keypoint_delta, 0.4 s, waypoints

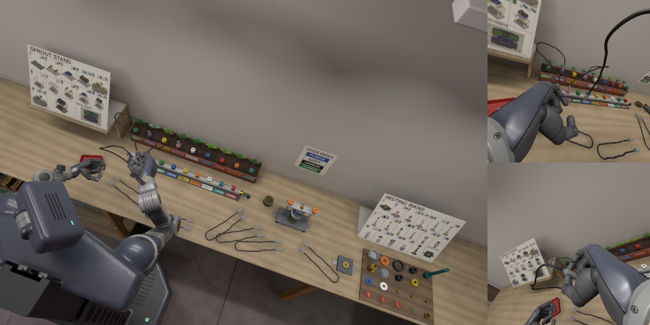R -287 1035 601, -77 39 50, 54 -1 84, 0, tips 18 36 105, 19 57 108, 7 45 63, -10 44 56, -22 42 51. L -464 1264 648, 84 53 -11, -13 0 -99, 12, tips 18 -28 107, 17 -66 107, 6 -43 74, -10 -40 66, -21 -39 59. Base. Camera 1471, 13 85 51, 99 -15 0

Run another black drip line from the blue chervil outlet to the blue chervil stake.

R499499499504502506500502498t503520488i504480485m500500500r501500499l500500500 L499501500500499496501499505t500500500i500500500m500500500r500500499l500500500 B500500500
